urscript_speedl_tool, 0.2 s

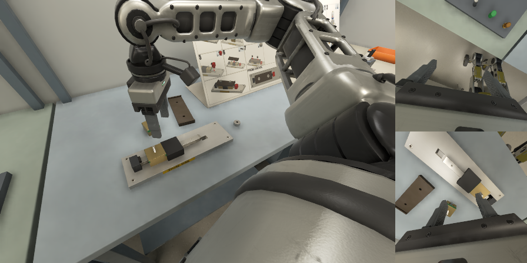R -92 253 286, 0 100 0, -10 0 -100, 66. L -398 189 -145, -1 100 0, 72 1 70, 110. Base. Head -44 45. Camera 344, 0 71 71, 100 0 0

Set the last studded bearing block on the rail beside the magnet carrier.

speedl(in_tool([-0.140, -0.124, -0.008, -0.01, 0.01, 1.84]), a=5) # right
rq_move(102) # right
speedl(in_tool([0.000, 0.000, 0.000, 0.00, 0.00, 0.00]), a=5) # left
rq_move(0) # left
set_base([0.000, 0.000, 0.00])
set_head([0.00, 0.00])
